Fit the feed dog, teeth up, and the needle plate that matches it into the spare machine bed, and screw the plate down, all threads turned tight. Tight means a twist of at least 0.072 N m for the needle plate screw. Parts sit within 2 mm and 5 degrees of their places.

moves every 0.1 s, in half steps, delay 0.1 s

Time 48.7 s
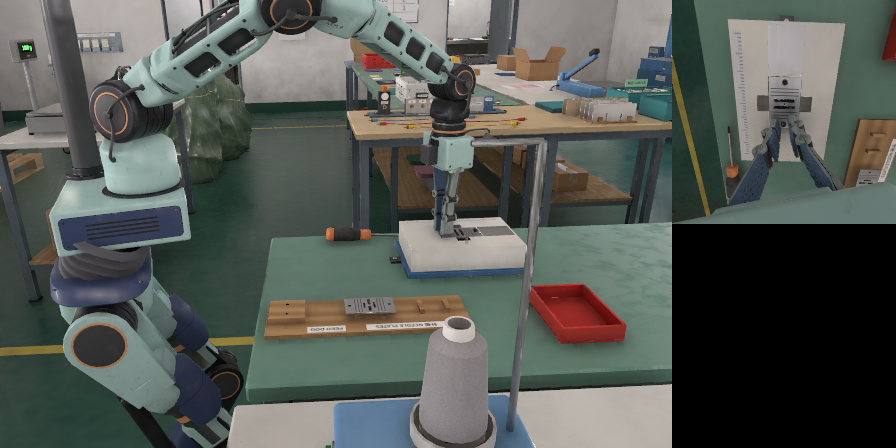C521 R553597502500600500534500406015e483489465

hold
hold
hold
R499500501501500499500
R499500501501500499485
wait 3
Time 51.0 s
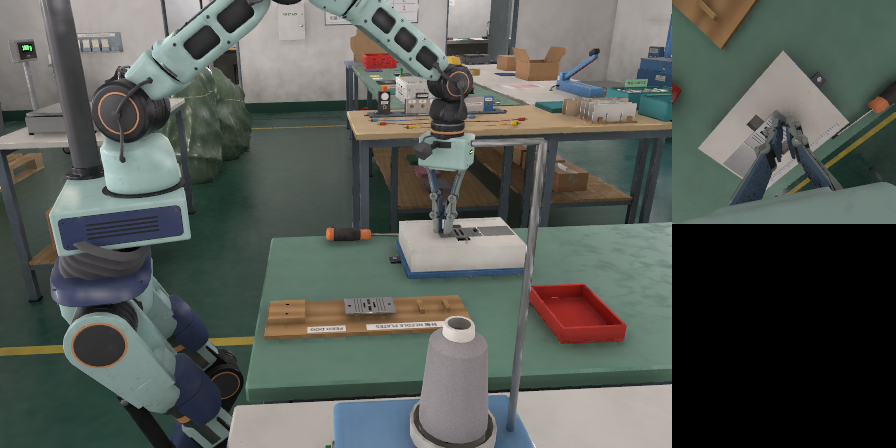C521 R553597502500600500417500556008e480479485

R497502500500618500500
R497502500500618500500
R497502500499616501500
R499502501499616501500
R497502500499616501500
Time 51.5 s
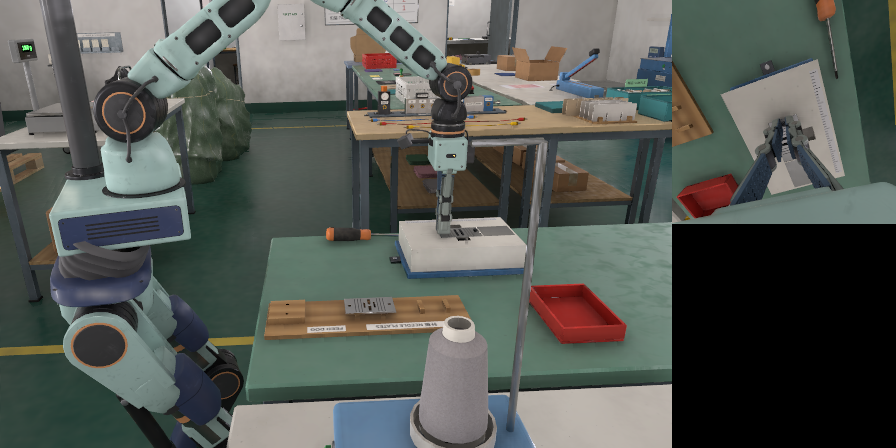C521 R553597502500600500512500599008e479479495

R497502500499620501500
R497502500499620501500
R497502500500614500500
R497502500500616500500e497506525
R499502501499616501500
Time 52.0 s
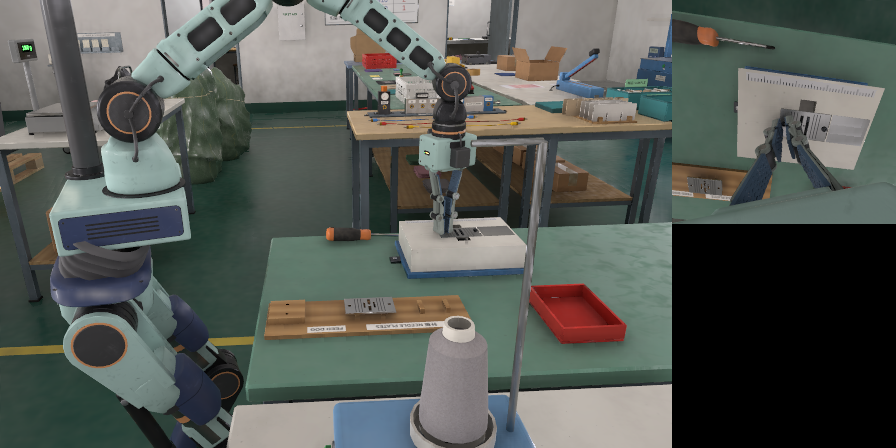C521 R553597502500600500594500533008e479480505

R499502501499618501500
R499502501499616501500
R499502501500618500500
R499502501500616500500
R499502501499608501500
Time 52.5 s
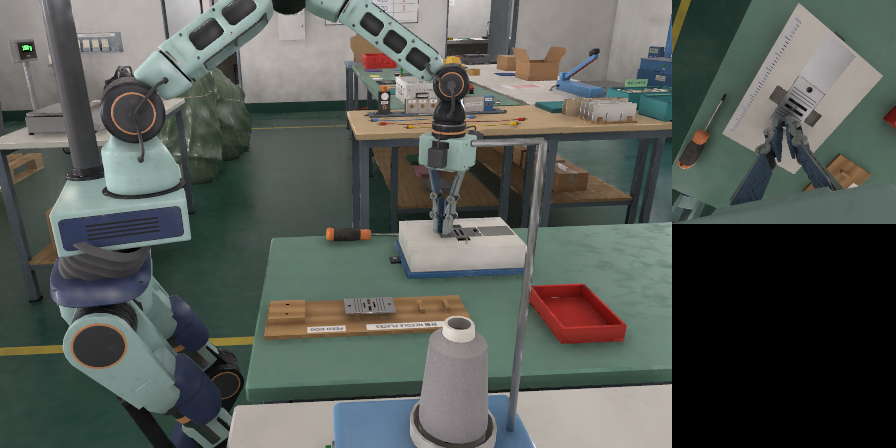C521 R553597502500600501572501431008e478482513

R499502501499598501500
R499500501499560501500
R499500501500522500510
R499498501500502500507
R500498500
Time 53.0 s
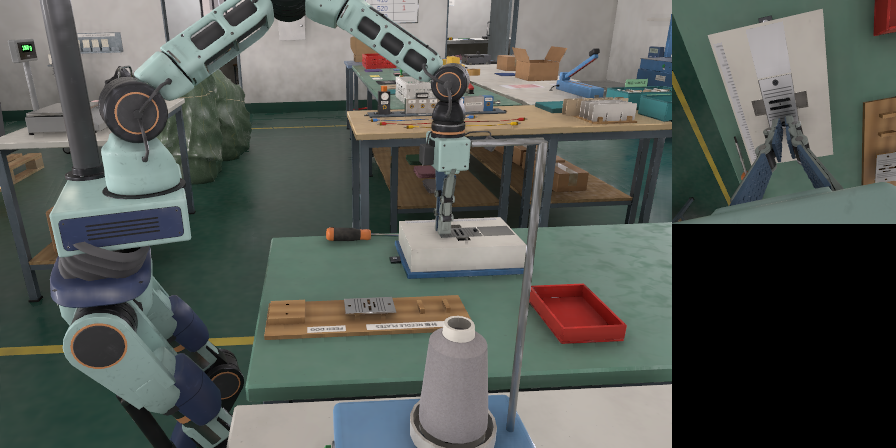C521 R553597503500600501513501401010e477485519

hold
R500500497500492500500
R499500499500458500500
R500498500500420500500
R500498500500396500500
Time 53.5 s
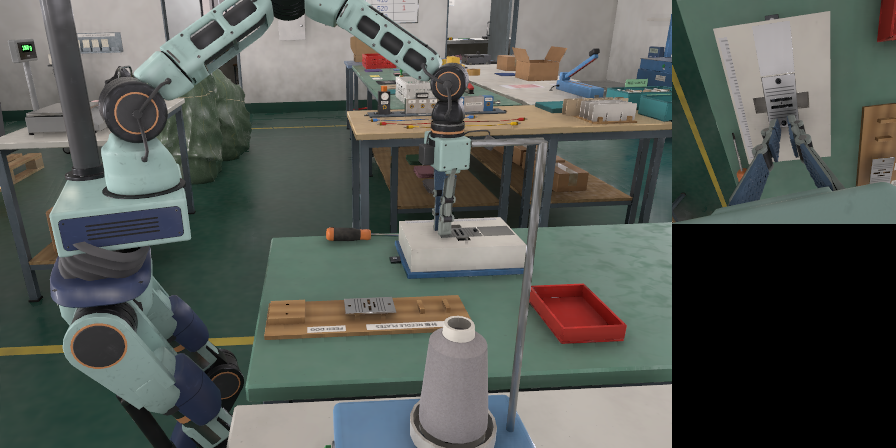C521 R552597502500600500534500406015e477483517

R500500500500386500500
R500500500500384500500
R503498500500384500500
R500500500501384501500
R500500500501384501500
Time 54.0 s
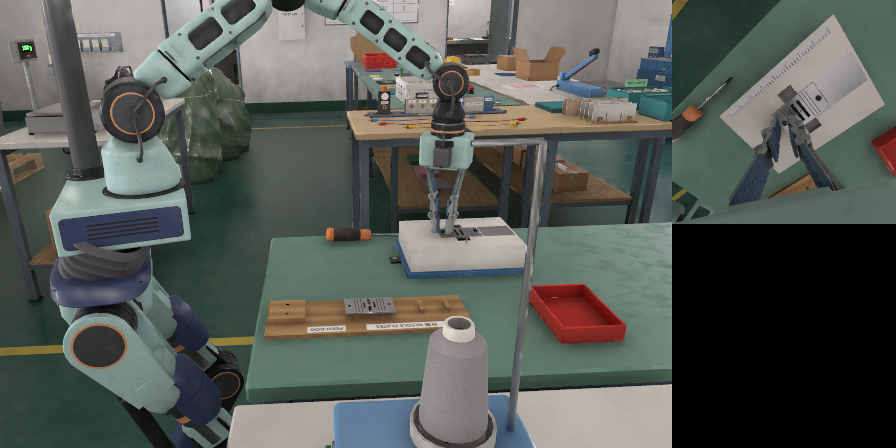C521 R553596502500600500597500474015e478481510

R500500500501382499500
R500500500501380499500
R499500499500380500500
R500500500500384500500
R500500500501382501500
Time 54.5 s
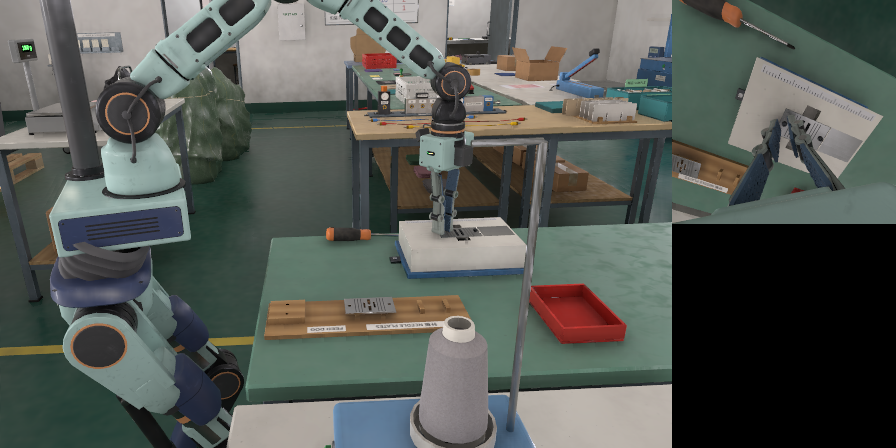C521 R553596502500600500567500575015e479479500

R500500500500382500500
R500500500500382500500
R500500500500382500500
R501500499500382500500
R500500500500384500500
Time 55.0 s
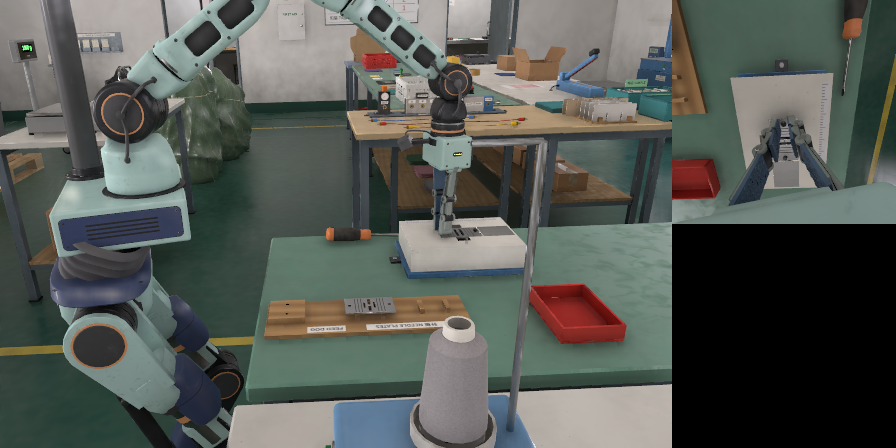C521 R553596502500600499453501588015e480479489

R499500501500382500500
R500500500500382500500
R500500500500384500500
R500500500500384500500
R500500500500382500500
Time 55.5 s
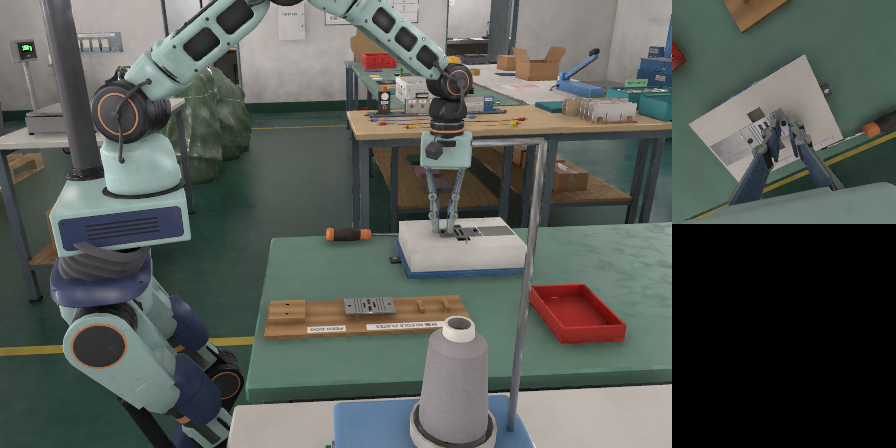C521 R553596502501600500400501509015e480480482

R500500500500384500500e506516458
R500502500500384500500
R500502500500384500500
R500502500500382500500
R500502500500384500500
